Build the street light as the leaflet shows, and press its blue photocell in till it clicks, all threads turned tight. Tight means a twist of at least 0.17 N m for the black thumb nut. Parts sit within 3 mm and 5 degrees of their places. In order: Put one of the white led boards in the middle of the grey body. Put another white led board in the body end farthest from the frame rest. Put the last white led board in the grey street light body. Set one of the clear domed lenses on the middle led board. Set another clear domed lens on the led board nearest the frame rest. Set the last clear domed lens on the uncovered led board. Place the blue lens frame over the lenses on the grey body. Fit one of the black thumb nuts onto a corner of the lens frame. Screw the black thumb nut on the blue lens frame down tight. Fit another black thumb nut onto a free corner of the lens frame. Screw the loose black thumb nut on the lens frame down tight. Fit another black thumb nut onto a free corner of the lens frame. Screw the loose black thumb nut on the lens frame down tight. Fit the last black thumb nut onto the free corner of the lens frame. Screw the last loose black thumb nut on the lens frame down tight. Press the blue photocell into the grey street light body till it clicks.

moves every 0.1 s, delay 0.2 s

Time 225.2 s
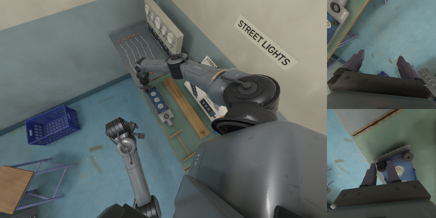C570 R464722373500600500594500535031e518611344 L453672272500600500458500409094e484647193

R500500500500446500500
R500500500500449500500
R501500500500468500500
hold
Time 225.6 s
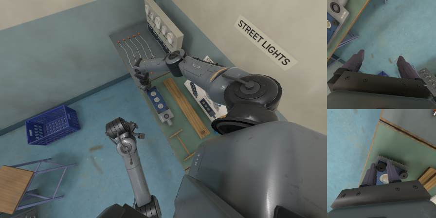C570 R464722373500600500537500593031e517608345 L453672272500600500458500409094e484647193

R501500500500499500500
R500500500
R500500500500500500489
hold
